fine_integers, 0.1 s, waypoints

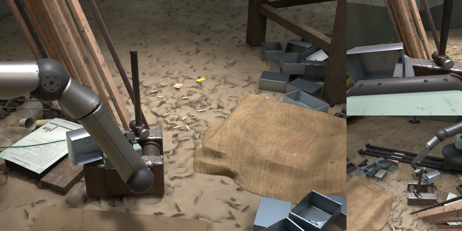R 512 -321 200, 74 67 0, 67 -74 -5, 4. Base. Camera -538 -801 951, 83 22 -51, 24 -97 -2
51196,-32061,19999,-17972,-6420,-17595,412,0,0,0

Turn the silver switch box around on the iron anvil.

51227,-32250,20360,-17892,-5582,-17251,32,-2,66,0
